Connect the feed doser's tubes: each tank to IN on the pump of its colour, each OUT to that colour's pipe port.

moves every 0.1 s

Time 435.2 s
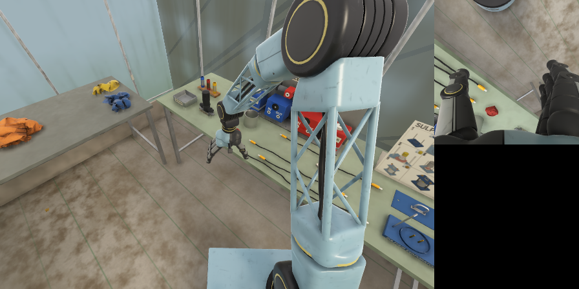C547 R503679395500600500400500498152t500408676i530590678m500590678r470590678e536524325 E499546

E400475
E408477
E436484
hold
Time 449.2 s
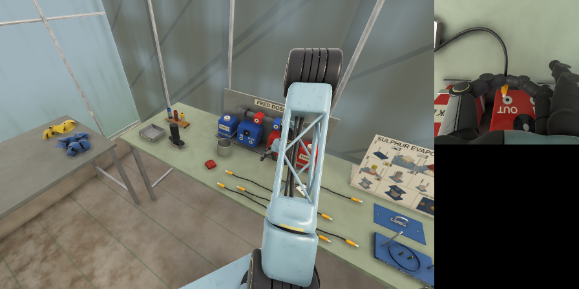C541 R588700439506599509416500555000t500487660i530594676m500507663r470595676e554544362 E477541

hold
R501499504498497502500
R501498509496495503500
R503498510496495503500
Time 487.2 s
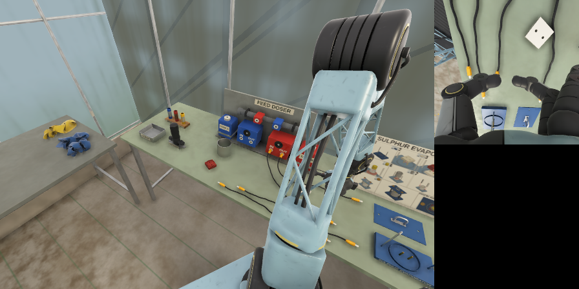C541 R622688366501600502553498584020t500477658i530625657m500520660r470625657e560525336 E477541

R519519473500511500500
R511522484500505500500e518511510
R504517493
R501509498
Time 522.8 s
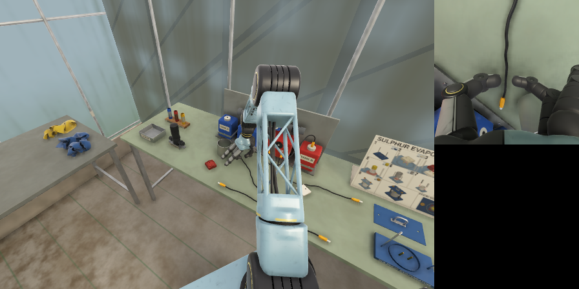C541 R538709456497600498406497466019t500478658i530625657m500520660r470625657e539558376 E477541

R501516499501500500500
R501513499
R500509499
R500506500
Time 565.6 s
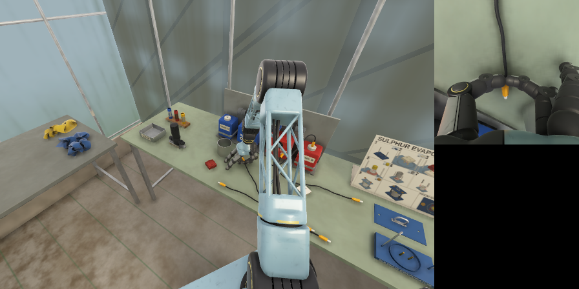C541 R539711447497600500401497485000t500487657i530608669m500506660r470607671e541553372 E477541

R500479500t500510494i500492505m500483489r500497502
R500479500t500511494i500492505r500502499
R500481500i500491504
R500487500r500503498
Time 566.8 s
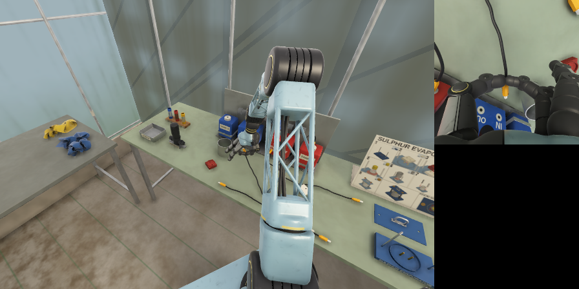C541 R539693448490599501401490494000t500487657i530594676m500506660r470605672e545544364 E477541

R502489517504522521500t500514492m500477484
R503498519506523522500t500516490m500474481
R505507519507522521500t500518488m500471477
R506512518509522519500t500520486m500468474
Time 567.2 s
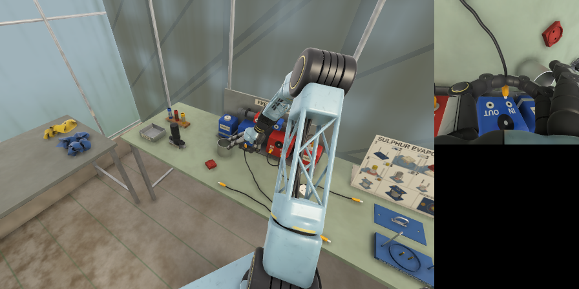C541 R539691455465592515410462522000t500487657i530594676m500506660r470605672e563546362 E477541

R505513517510522518500t500522484m500466470e554518495
R504514517510521517500e553521495
R506516518510520514500e555528496
R509518520508517510500e556533496
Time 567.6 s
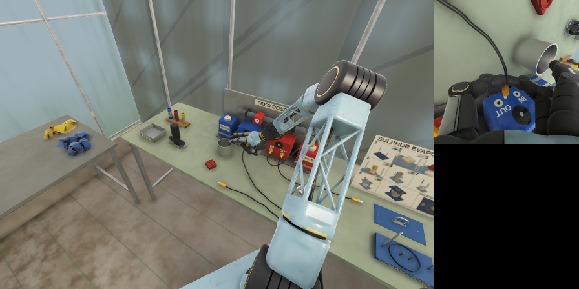C541 R540696463454580538430441540000t500488657i530594676m500506660r470605672e583554360 E477541

R510516517505510505500e541531500
R509512515
R504507508m500466471
R501503503t500519487i500497501m500470476r500501499
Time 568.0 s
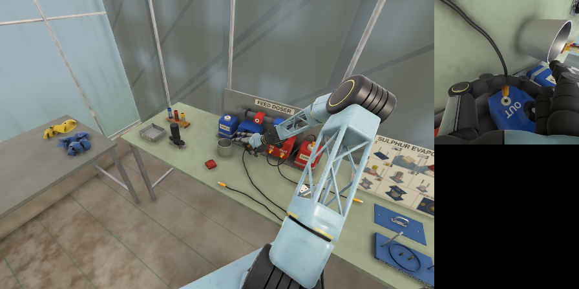C541 R544701469454576545436436543000t500488657i530594676m500506660r470605672e593563361 E477541

Rt500516490i500493503m500474481r500499501
Rt500513492i500492503m500478485
R501499500t500511494i500497501m500482488r500502499
R503496502i500502499r500503498
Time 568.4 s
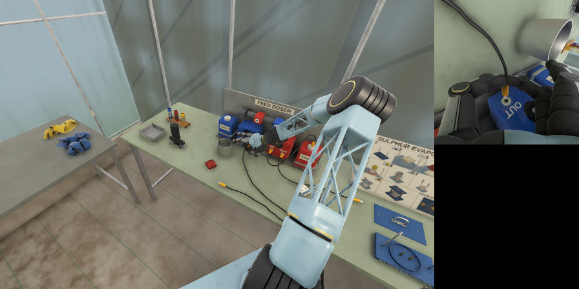C541 R544701469454576546436436543000t500487658i530587679m500506661r470604673e593563361 E477541

R504495504501499500500i500505498r500503498
R503498505i500505498
R501502505r500503498
R500502505i500502499
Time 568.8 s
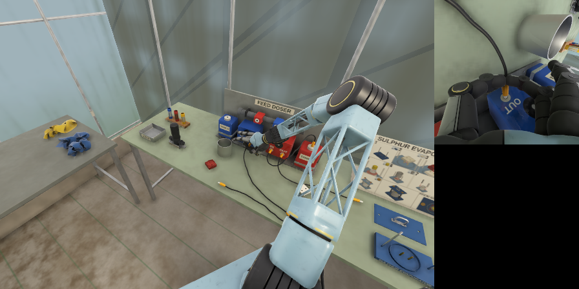C541 R545700471454576546436435542000t500487658i530592677m500506661r470604673e593564362 E477541

R500502505r500504497
R502501504i500501500
R502500502i500501500m500481487
R501500501
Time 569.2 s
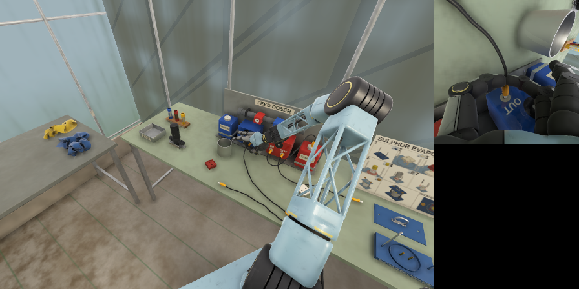C541 R545701473454576546436435542000t500487658i530594676m500506661r470602674e592564363 E477541

hold
hold
hold
hold
R500499501502498499500
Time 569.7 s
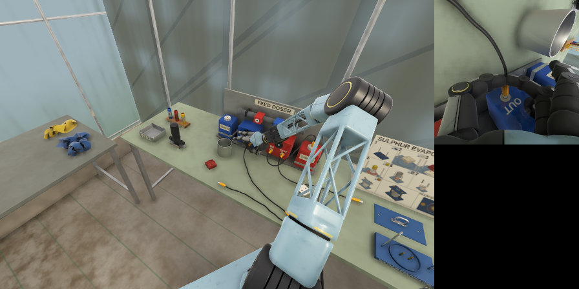C541 R546701473454576546436435542000t500487658i530594676m500506661r470602674e592565363 E477541

R500498501503496498500
R500498501504495497500
R500498502503495498500t500513492m500479485
R502499504502497499500t500515490m500476482
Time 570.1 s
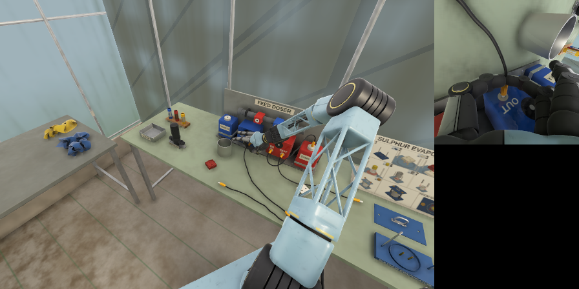C541 R545700473453575547432436535000t500487658i530594676m500506661r470602674e594565362 E477541

R504499505t500516489m500474480
R505498506t500514491i500503499m500477483r500507495
R506498507t500512493i500506497m500480486r500509494
R505499507t500510494i500509496m500484489r500511493
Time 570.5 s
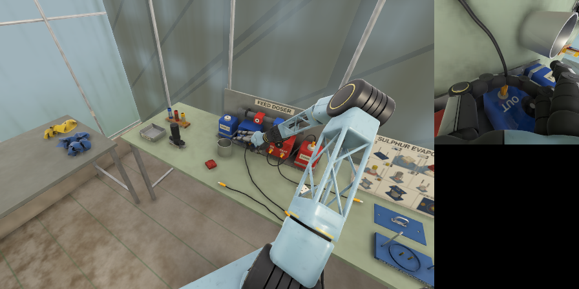C541 R546700474453575546431436534000t500487658i530597675m500506661r470603673e595566363 E477541

R507498508t500507496i500510495m500487492r500512492
R508498509t500505497i500510494m500491494r500510492
R509498510t500503498i500510494m500493496r500508494
R510498510i500509494r500506495
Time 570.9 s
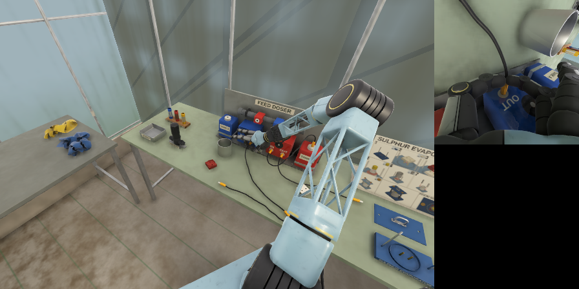C541 R548700476453575547431436534000t500486658i530609669m500507662r470613667e595566363 E477541

R509498509i500507495r500507494
R511497510
R512498511t500505498i500503497r500505496
R514498512
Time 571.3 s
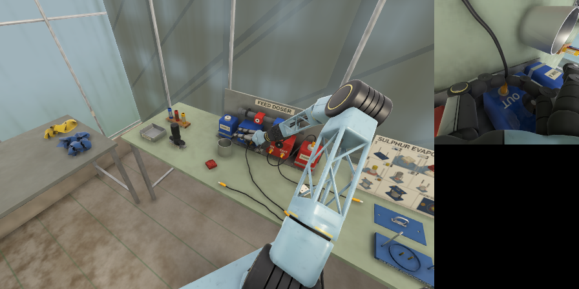C541 R549700476452575546432435534001t500485659i530615664m500509662r470615665e594567364 E477541

R500501501500500500500
R497502498500500500500
Rt500508495m500487493
R498500500
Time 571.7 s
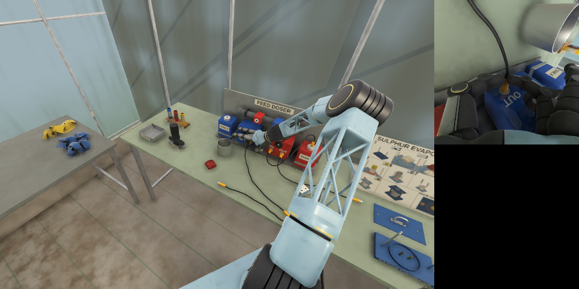C541 R548700476452575546432435534003t500484660i530617663m500510663r470619662e595567363 E477541

R498500500t500509495i500499501m500486492
Ri500499502m500485492r500499500
R497500499500500499500
R496500498t500510494i500497502m500484491
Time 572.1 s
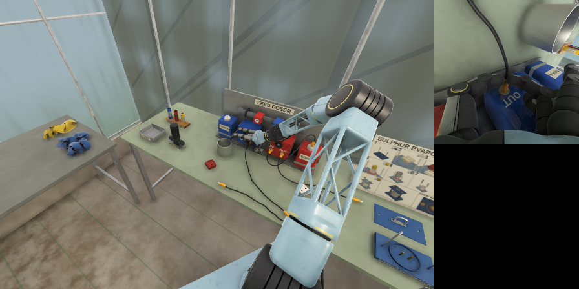C541 R548700476453575546431436534002t500484660i530617664m500510662r470616664e594566363 E477541

R496500496i500501499r500502498
R496500496t500511493i500502498m500483490
Ri500498501
hold
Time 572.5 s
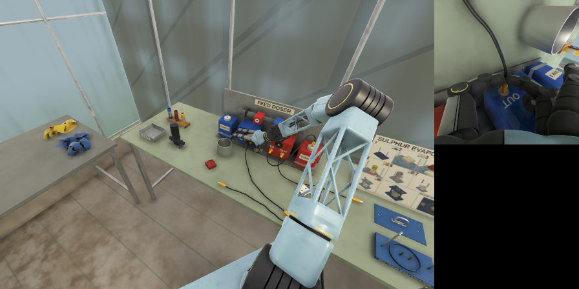C541 R548700475453575546431436534000t500484660i530616664m500508662r470613667e594566363 E477541

R498500498t500512493i500496503m500483489r500504497
Rr500505496
R499500498t500508494i500502499m500489492
R499499499t500499497i500508494m500502497r500505496
R500499499t500494499i500511491m500511498r500505496
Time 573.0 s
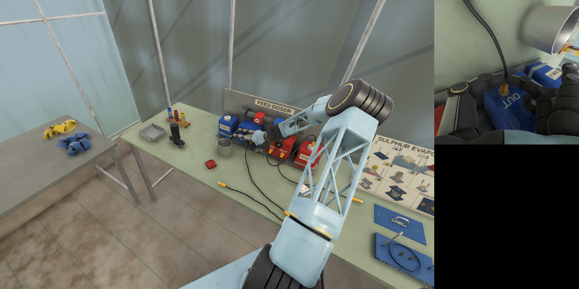C541 R548700475453575546431436534001t500484659i530615665m500508661r470614666e594566363 E477541

R501499499t500493499i500510492m500513499r500512490
Rt500493499m500512500
R501498499t500497500m500505501r500508493
R500493493t500499500r500503497
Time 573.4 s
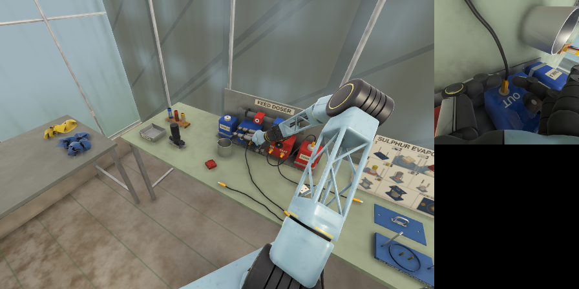C541 R548700475453575546431436534020t500477658i530625657m500521660r470624658e594566362 E477541

R501487485
R497480476500497499500m500499500
R491474471499493498500r500503497
R480467471496485495500
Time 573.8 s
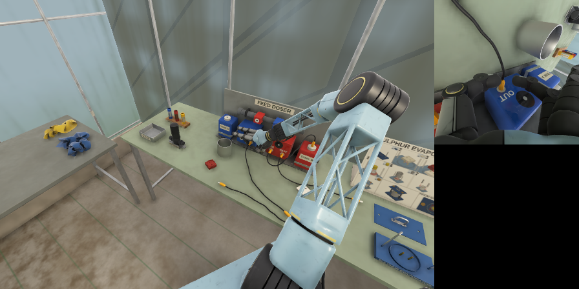C541 R548694468453576545430437532020t500477658i530625657m500521660r470622660e594557356 E477541

R471464473494478491500
R465469472493472488500
R466478467493469486500
R471493463493467485500e453482504
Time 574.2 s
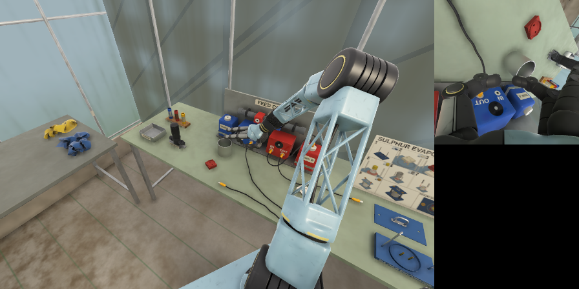C541 R535681454453586521413450507020t500477658i530625657m500520660r470622659e574543354 E477541

R474505460495467484500e458488505
R477513458496467484500e463490504
R478515457498467484500e464490501
R478515455500467484500e463488497
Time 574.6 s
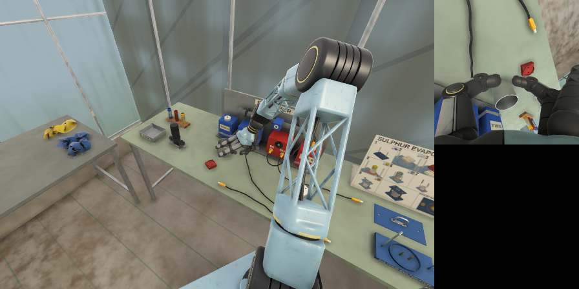C541 R526684437468595499410470467020t500477658i530625657m500520660r470622659e559539355 E477541

R476514453502468484500
R476510451503469485500
R475507450504470486500
R475507453505474488500
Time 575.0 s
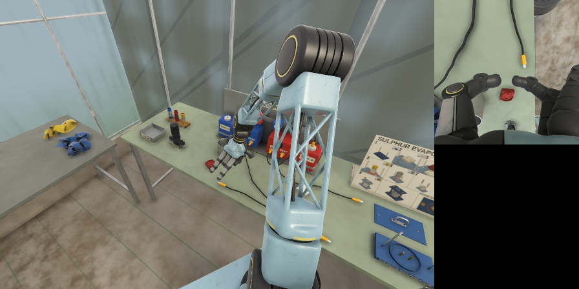C541 R517689417490599495429489430020t500477658i530625657m500520660r470622659e545531349 E477541

R477509460505480491500
R485516473502489495500
R493521486500495498500
R498516496
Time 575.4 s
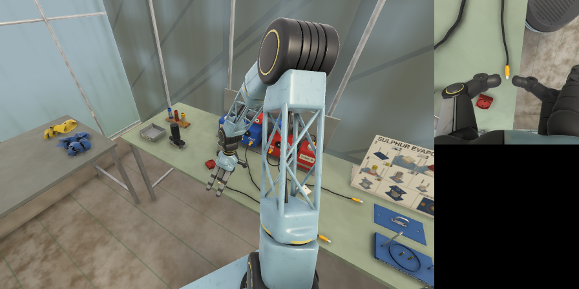C541 R511694406499600499443498418020t500477658i530625657m500520660r470622659e536529348 E477541

R499506499
hold
hold
R501508500500499500500
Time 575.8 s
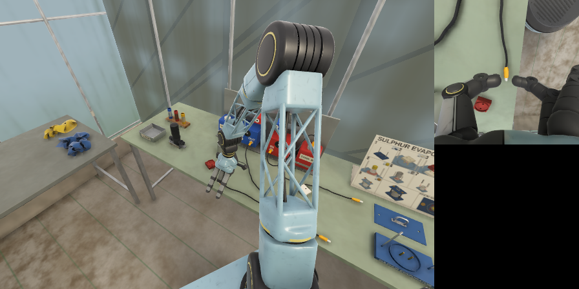C541 R510697405499600498444498417020t500477658i530625657m500520660r470622659e535530348 E477541

R501516500500497500500
R501524500500496500500
R502526500500496500500
R502525499
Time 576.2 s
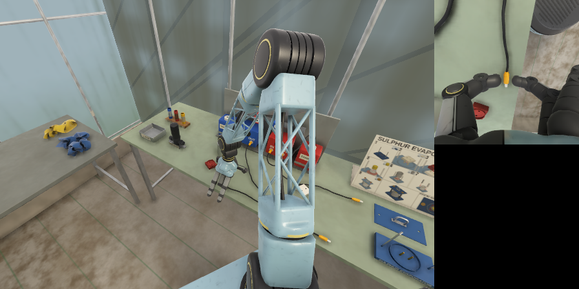C541 R511704405499600498447498415020t500477658i530625657m500520660r470622659e535535355 E477541

R502523500500498500500
R501520500
R500516500
R499511499
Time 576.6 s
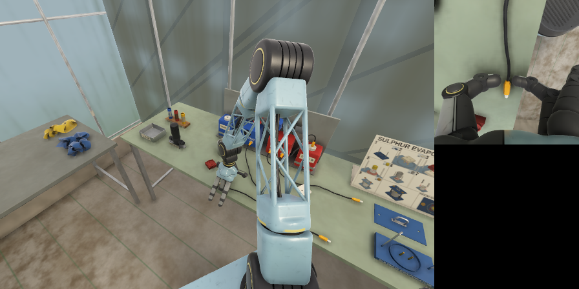C541 R511713405499600498449497414020t500477658i530625657m500520660r470622659e534540361 E477541

R499506500
R500503500
hold
hold
Rt500502501m500497500r500502498
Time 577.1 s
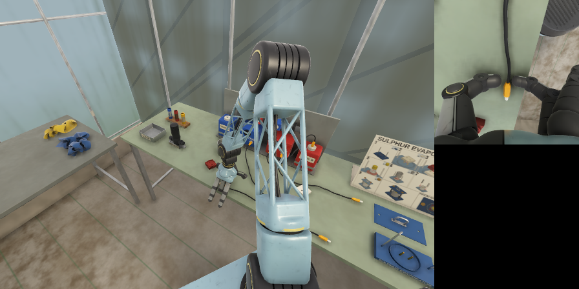C541 R511715405499600498449498414019t500478657i530625657m500520660r470622659e533541362 E477541

Rt500504501m500495500
hold
Rt500504500m500495500
Rm500495500
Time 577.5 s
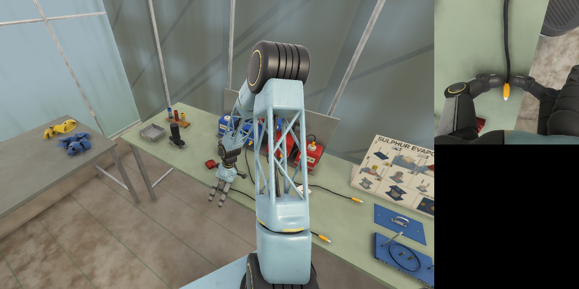C541 R511715405499600498449498414010t500482657i530625657m500515660r470621660e533541362 E477541

Rt500503500m500495500
Rt500503501m500495501
Rt500503501m500495501
Rt500500501m500495500
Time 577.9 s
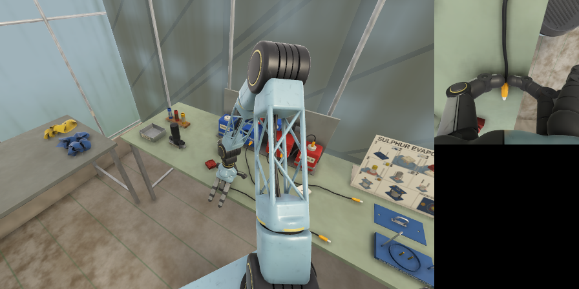C541 R511715405499600498449498414003t500484658i530625657m500510661r470621660e533541362 E477541

Rt500498501m500495500
Rt500498500m500494499
hold
Rm500494499
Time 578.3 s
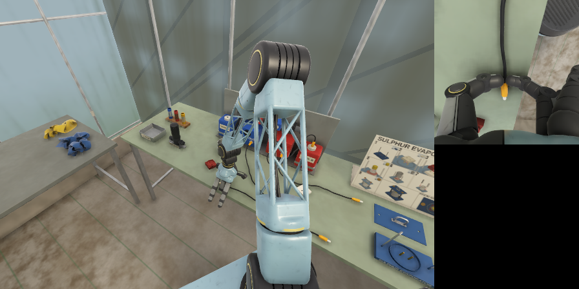C541 R511715405499600498449498414002t500482658i530625657m500508660r470621660e533541362 E477541

Rt500504498i500499501m500494496
Rt500513493i500496503m500481487r500500499
Rt500521488i500493506m500470476r500496503
R501499500t500522486i500492506m500468473r500493505
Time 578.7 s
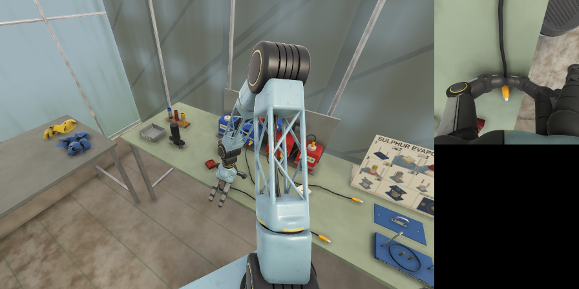C541 R511715405499600498449498414000t500486656i530620661m500505659r470616665e533541362 E477541

R501494500i500492506m500469474r500494505
R500489499t500519488i500492506m500470476r500496503
R499484499t500516491i500492505m500473481r500496502
R499481500t500513493i500492505m500477485r500494504e502488487
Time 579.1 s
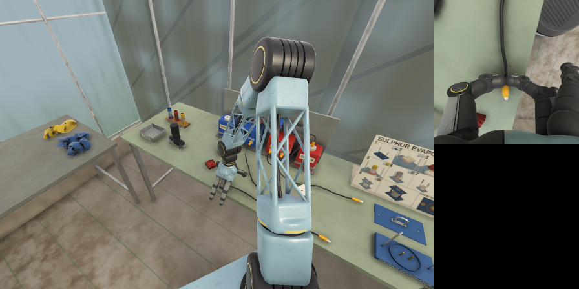C541 R511710405499600498449498414000t500487657i530610668m500505659r470608670e534539359 E477541

R500479501t500511494i500492505m500482488r500494503e502487486
R500480500t500510495i500492505m500483489r500495503e503488486
R500481500i500492505r500499501e504490487
R500487500i500491504r500498501e503493491
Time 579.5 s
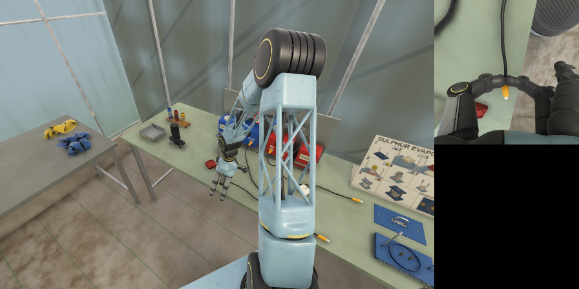C541 R511702405499600498449498414000t500486657i530601673m500505660r470604673e535534353 E477541

Ri500493503r500499500e502497496
R500499500i500495502r500501499
Rr500499500
Rt500511494r500497501
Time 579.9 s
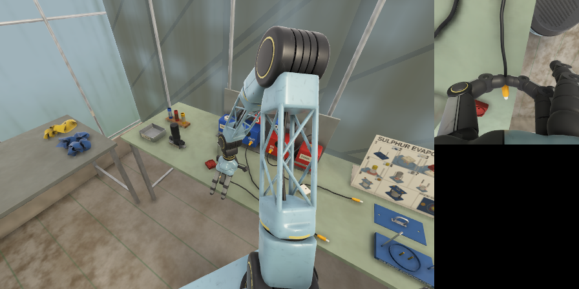C541 R511701405499600498449498414000t500486657i530595676m500505660r470602673e536533352 E477541

hold
Rr500496502
Rr500496502
Rm500482488
hold
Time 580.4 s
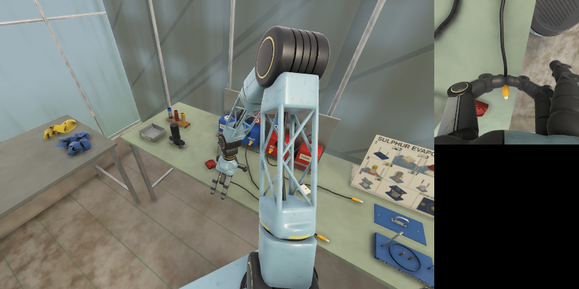C541 R511701405499600498449498414000t500486657i530595676m500505660r470595676e536533352 E477541

Rr500498500
hold
Rr500499500
hold
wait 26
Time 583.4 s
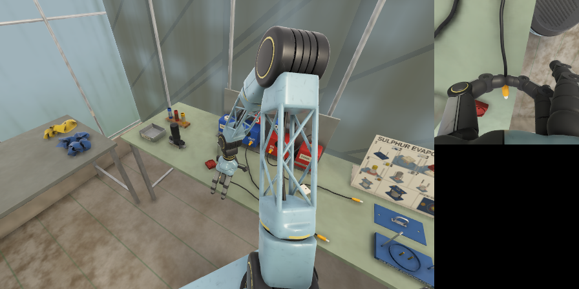C541 R511701405499600498449498414000t500486658i530595676m500505660r470594676e536533352 E477541

hold
R500491502
R501482507500502500500
R503477518500508501500
R504480530500516501500
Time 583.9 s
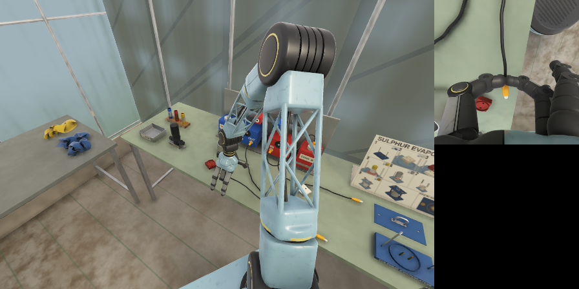C541 R512696408498600498445498416000t500486658i530595676m500505660r470594676e537531350 E477541

R506486542500524502500t500512493m500480487
R506491548500529502500t500514491m500477483
R507494550501533502500t500516489m500474480
R506495549501534502500t500519488m500471477e488513517
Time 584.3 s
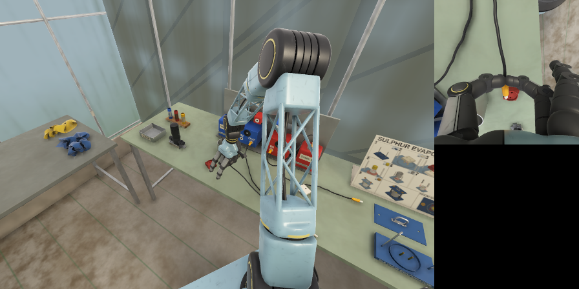C541 R514691426495600499418496444000t500487657i530595676m500505660r470594676e537534354 E477541

R505496548502535501500t500521486m500469474e486513516
R505496547502535501500t500522484m500466470e485513516
R506497546503535501500t500522484
R506496544503534501500
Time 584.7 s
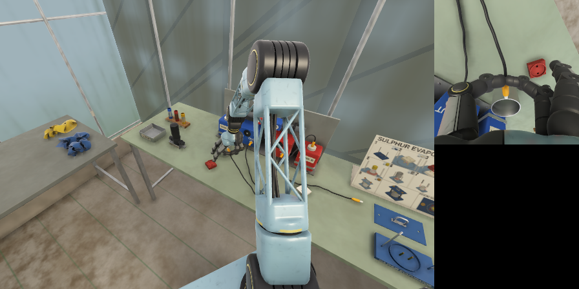C541 R516690446494600504401495490000t500487657i530595676m500505660r470594676e531540361 E477541

R506496541503531500500
R506497538503527500500
R509498536502524500500
R511499534502522500500
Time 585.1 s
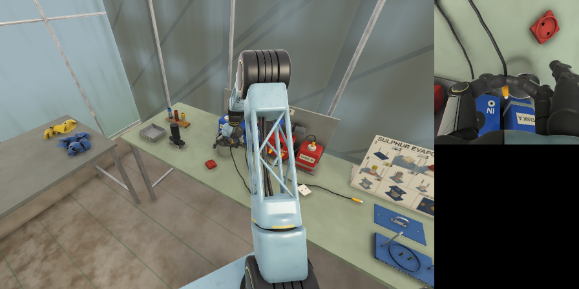C541 R518689460496600508404494527000t500487657i530595676m500505660r470594676e526547367 E477541

R515502531502520500500
R517507526502518500500
R518514521502514500500
R514520518502510499500
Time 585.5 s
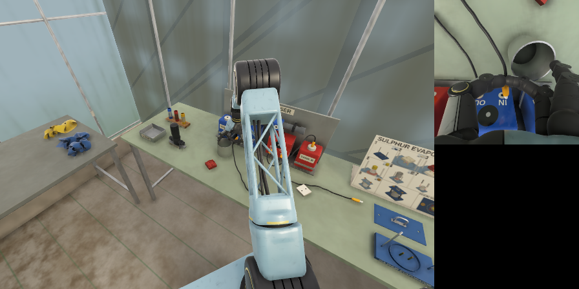C541 R525690473498599511415493552000t500487657i530595676m500505660r470594676e524554373 E477541

R511523514501505499500
R509525510
R508528507i500491504
R506523503i500492505
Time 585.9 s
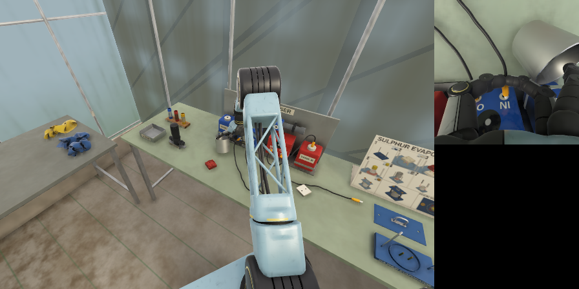C541 R528698479496599513419489557000t500487657i530617663m500505660r470594676e527560378 E477541

R504515499i500492505
Rt500521485i500492504m500467472
Ri500493504
R498503500t500522484i500494504m500466470
